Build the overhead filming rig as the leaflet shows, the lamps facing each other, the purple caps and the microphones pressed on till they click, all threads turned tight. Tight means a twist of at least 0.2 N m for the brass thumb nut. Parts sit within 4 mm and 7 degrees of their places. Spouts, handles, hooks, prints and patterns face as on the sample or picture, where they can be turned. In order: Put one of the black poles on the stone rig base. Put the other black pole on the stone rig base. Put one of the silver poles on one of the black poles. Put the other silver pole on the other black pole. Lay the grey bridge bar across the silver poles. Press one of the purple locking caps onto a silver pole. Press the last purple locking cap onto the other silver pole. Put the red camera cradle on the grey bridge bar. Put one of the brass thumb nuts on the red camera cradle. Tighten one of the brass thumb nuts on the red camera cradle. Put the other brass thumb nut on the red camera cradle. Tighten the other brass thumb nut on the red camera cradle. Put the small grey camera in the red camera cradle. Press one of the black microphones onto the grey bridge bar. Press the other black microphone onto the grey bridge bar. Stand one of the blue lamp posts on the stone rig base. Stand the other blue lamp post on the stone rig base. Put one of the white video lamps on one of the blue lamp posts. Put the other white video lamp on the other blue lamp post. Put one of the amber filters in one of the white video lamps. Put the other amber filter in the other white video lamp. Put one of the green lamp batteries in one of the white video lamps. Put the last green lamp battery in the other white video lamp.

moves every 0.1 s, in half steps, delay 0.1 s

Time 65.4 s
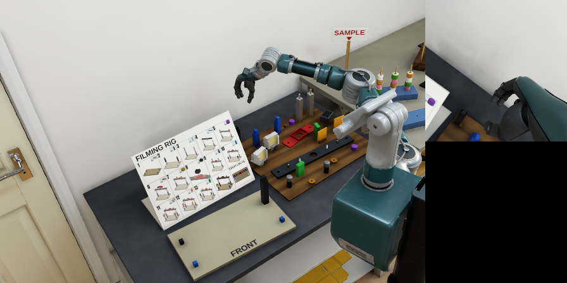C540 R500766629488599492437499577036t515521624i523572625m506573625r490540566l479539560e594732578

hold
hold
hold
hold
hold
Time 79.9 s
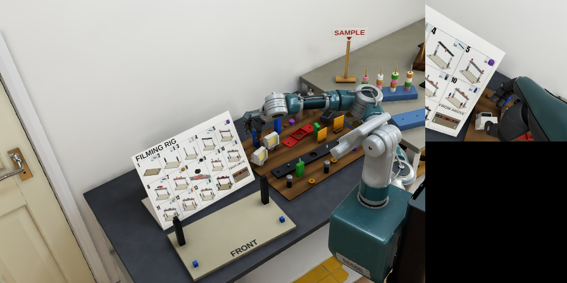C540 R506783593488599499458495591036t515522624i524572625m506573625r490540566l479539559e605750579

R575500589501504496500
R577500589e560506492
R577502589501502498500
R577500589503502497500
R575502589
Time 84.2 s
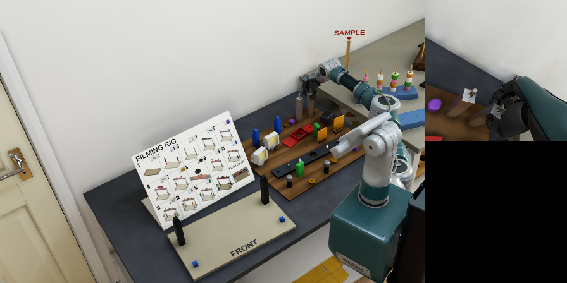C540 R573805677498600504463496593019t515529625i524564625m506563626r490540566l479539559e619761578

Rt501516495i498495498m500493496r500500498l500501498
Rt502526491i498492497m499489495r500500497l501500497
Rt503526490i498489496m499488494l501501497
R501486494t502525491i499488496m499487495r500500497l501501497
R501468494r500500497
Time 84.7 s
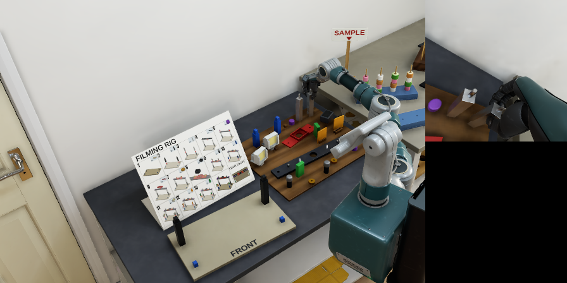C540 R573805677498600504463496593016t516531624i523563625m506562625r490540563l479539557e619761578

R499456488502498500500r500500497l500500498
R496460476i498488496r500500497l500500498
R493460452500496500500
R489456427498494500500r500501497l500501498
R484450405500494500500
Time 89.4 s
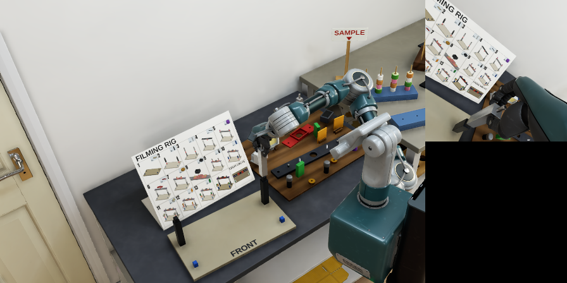C540 R509767547498600504453495588016t515531624i524562625m505562626r490543556l478542551e589728571

R499510496500494500500
R499510496
R501510496
hold
hold
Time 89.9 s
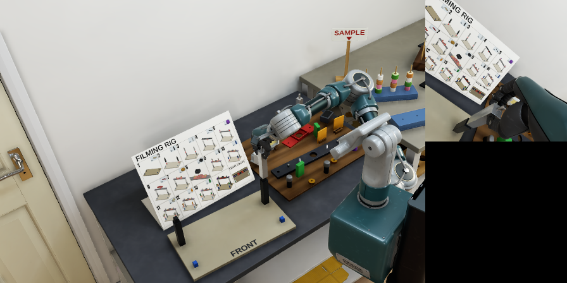C540 R509769547497600504449495586016t515531624i524562625m505562626r490543556l478542551e590729572

R500502498
hold
hold
R499510496502502500500
R499518496502504500500
R501522496500504500500
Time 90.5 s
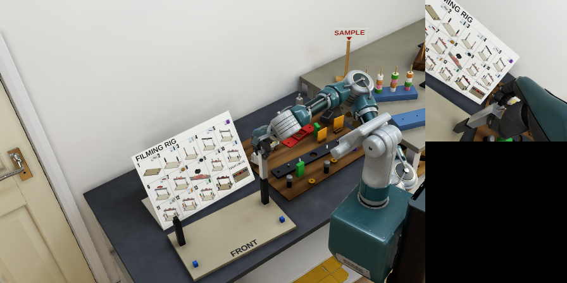C540 R509770547497600505450494586016t515531624i524562625m505562626r490543556l478542551e590730572

R501524498500504500500
R501526498
R501526498
hold
R501514498
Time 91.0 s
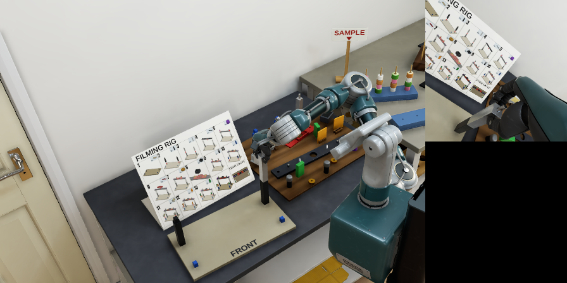C540 R509774547496600505451493587016t515531624i524562625m505562625r490543556l478542551e589731573

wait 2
R500506498
R500502498t501518494i499491497m500491496
R500500498t500506499i500497499m500497499
Rt500499500i500501500m500501500
R501498496t500499500i500501500m500501500
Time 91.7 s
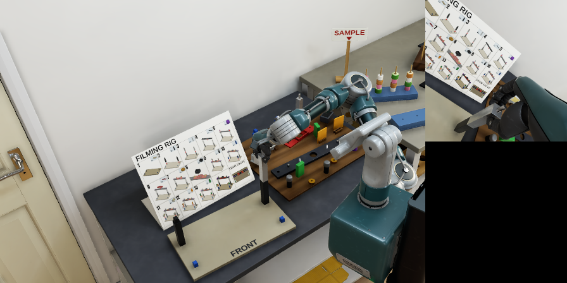C540 R509773547497600505451494587018t515530624i524563625m506562625r490543556l478542551e589731573

R501494496t500499500i500502500m500502500
R501472496t500499500i500502500m500502500e505484495
R500452498t500496500i500505500m500505500r500499501l500499501e508472490
R501442498t500496500i500504500r500499502l500500503e508472490
R502448500t500497500r500498506l500499503
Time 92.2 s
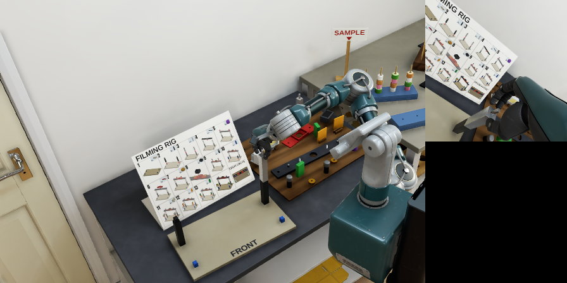C540 R509767547497600505451494587026t515526624i524567625m506567626r490542556l478541552e590728572

R511462510500496498500t500499500m501501500r500499504l501497504
R523478525501492498500t500498500i500502500m501502500l501498505
R541490550501490498500t500497500i500504500m500504500r500498503l500500503
R555498569503492497500r500498503l500501503
R563508584503496495500r500499503l500500502
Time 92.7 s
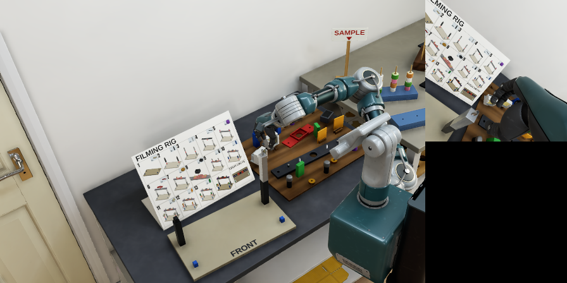C540 R515760554498600506447494585034t515523624i524571625m506571626r490540562l478539558e597728573

R562514588503496495500e591540509
R553518594503496495500r500501501e585540504
R548518598503496495500r500501501e576540500
R543520601503498495500r500501501e566540499
R539520602503496497500r500500501
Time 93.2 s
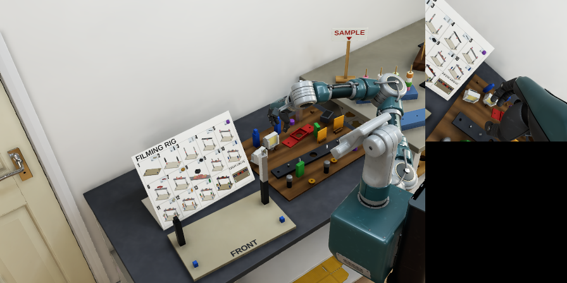C540 R529764579502600508444495583036t514522624i524573625m506573626r490540565l478539559e618737575

R535524603503496497500r500500501
R532526601503496497500
R528524602503496497500
R527524605503496497500
R527524605503496497500e516512496
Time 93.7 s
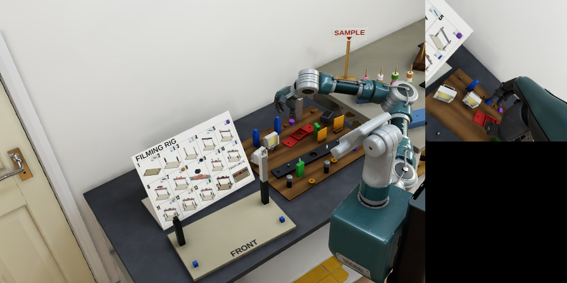C540 R538770606505599510441495580036t514521624i524573625m506573626r490540566l478539559e629746574

R529524604503496497500
R528522602503496497500
R530524602503496497500
R530526602505496497500
R532526601
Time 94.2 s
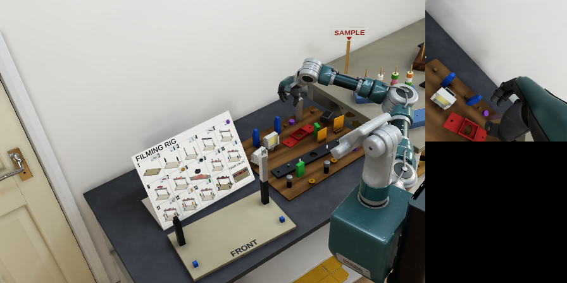C540 R545777633508599512438495578036t514521624i524573625m506573626r490540566l478539559e630749574

R534526601505498497500
R538526600e470502511
R540526597505500495500
R541526593505500497500
R535526576505498497500
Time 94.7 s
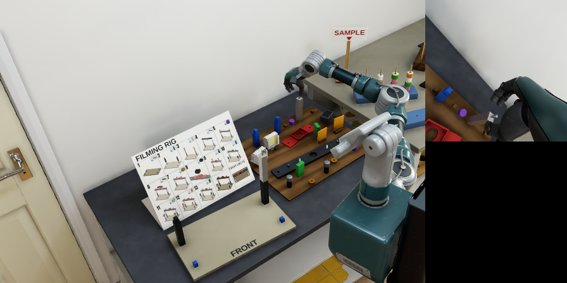C540 R555784659511598515437496577036t514521624i524573625m506573626r490540566l478539559e624750576

R528524555503496497500
R515522527
R504518509502496500500
R500512498
hold
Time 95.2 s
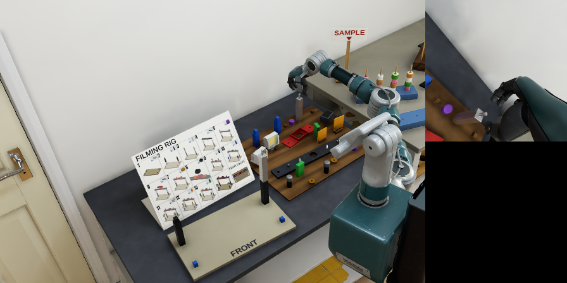C540 R559790670512598517434495575036t514521624i524573625m506573626r490540566l478539559e618753578

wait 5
R501496496
hold
hold
hold
R501518494t501501500i500499500m501499500
R501536494502502500500
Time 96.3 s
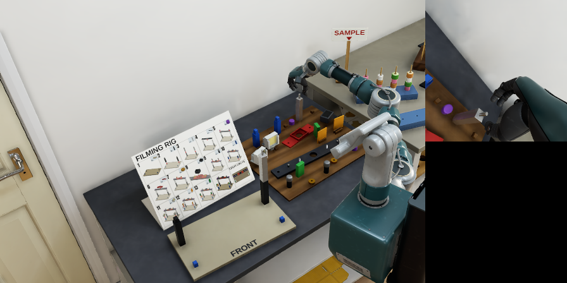C540 R559791670512598517434495575036t514521624i524573625m506573626r490540566l478539559e618753578

R501550496
R499550496t500503500i500498500m500496500
R501546496t500505500i500495500m500494500
R501536496m500494500e498508500
R499518496t500504500i500495500m500494499
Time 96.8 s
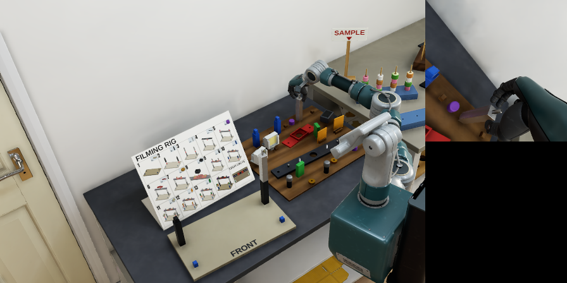C540 R560802670513598517435495576030t515524624i524570625m507569626r490540566l478539559e620758578

R499504496t500504500i500495500m500494499
Rt500504500i500495500m500494500
Rt499500500i500495500m499500500
Ri500495500
Rt500507498i499498499m500496498
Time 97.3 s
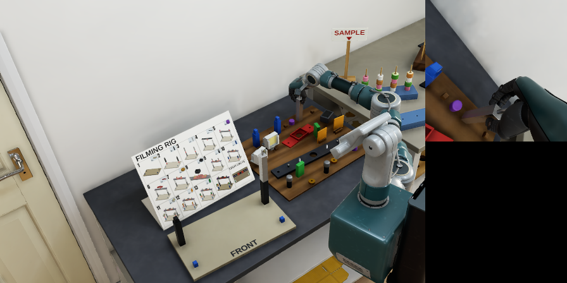C540 R559804670512598518435495576020t515528625i524563626m507562626r490540566l478539559e620758578

Rt502518495i498494498m500491497r500500498l501500498
Rt503526491i498490496m500488495r500500497
Rt503526491i498488496m499488495l501500497
R499488496m499487495r500500497
R499470496r500500497l501500497
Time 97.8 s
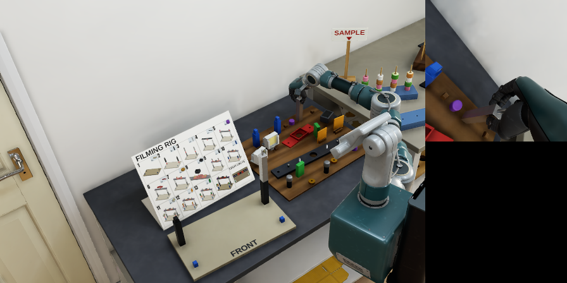C540 R560805670512598517435495576016t515530624i524562625m507561625r490540563l479539557e620758578

R495456489500496500500r500500497
R489460478500490500500r500500497l500500498
R476462460500486500500r500500497l500500498
R462460437500482500500
R448452418500478500500m499487494r499501498l500501498
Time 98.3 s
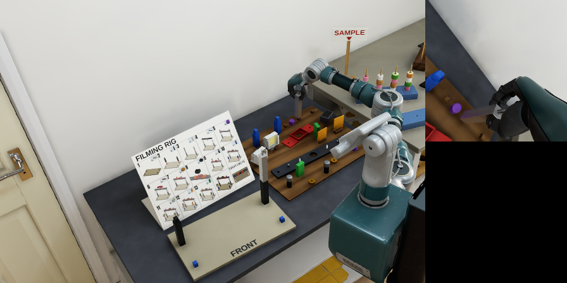C540 R557797666512598518431495572016t515530624i523562625m506561625r491540559l479539554e622755577

R441450407500478500500
R438452406498478499500e507484496
R437454406498480500500r500501499l500501499e501482498
R434458405498480500500e496484499
R434464405500480500500e492486500
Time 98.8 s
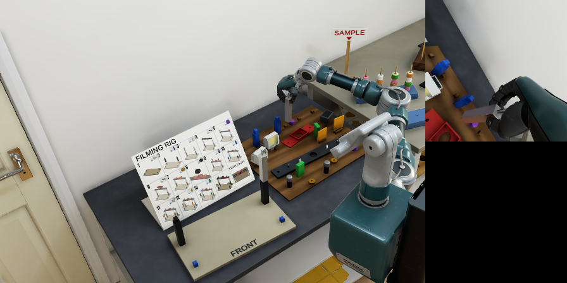C540 R543785645508598520419495558016t515530624i523562625m506561625r490541557l479540552e626752576

R432466405500478498500t502525491r500502499l500501499
R432468405500478498500
R430472406498478500500
R428474404498478500500
R428476404498478500500e462484505
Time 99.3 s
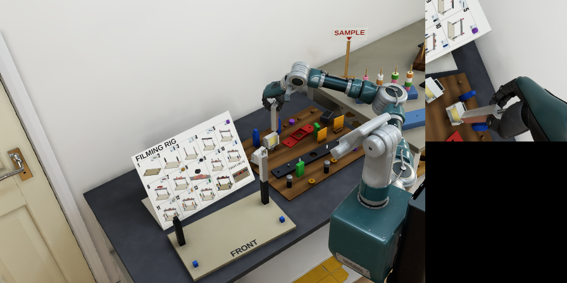C540 R526777621505598521409496542016t515530624i523562625m506561625r490543556l478542550e622749577

R428478404500478500500e458480504
R428478406500478500500e451480503
R426482407500478500500e447484502
R426482407500478500500e443484501
R426484405500476500500e436484499
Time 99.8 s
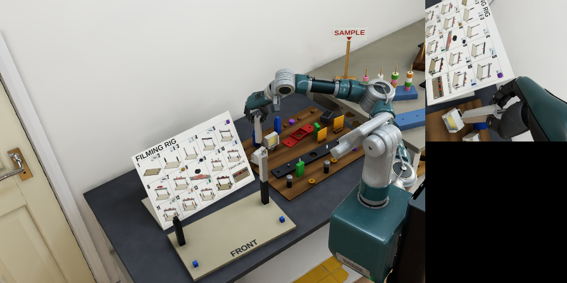C540 R507772598501598521403496524016t515530624i523562625m506561625r490543556l478542550e610744578

R426484405500476500500e437484496
R426486407500478500500
R426484407498478500500
R424486407498478500500
R424486407500478500500e424486481
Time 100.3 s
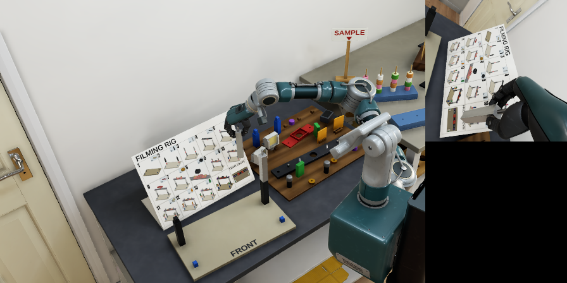C540 R488769575498598521400497504016t515530624i523562625m506561625r490543556l478542550e593740576

R426486407500478500500e422480475
R426484405500478502500
R426486407500480502500
R426488407500480500500
R426488407500480500500
